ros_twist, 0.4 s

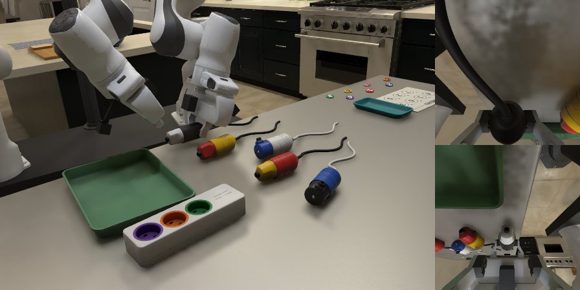R 525 -2 92, -2 53 -85, -100 -3 0, 54. L 522 115 33, 1 -37 -93, 100 3 0, 40. Camera 1352 -290 400, -80 44 -41, 51 86 -6

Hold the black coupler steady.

right_twist: {linear: {x: 0.000, y: 0.000, z: 0.000}, angular: {x: 0.00, y: 0.00, z: 0.00}}
right_gripper: {position: 0.054}
left_twist: {linear: {x: 0.000, y: -0.002, z: 0.107}, angular: {x: 0.00, y: 0.00, z: 0.00}}
left_gripper: {position: 0.031}
